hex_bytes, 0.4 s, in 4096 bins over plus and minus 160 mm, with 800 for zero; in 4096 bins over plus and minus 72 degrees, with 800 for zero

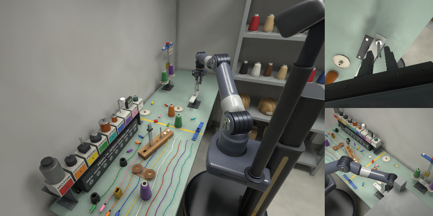R 285 668 1321, 1 100 0, 94 -1 35, 26. Base. Camera 830, -1 57 82, 100 2 0

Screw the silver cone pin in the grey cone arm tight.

7FE8018B17FF80168FC3D800800800
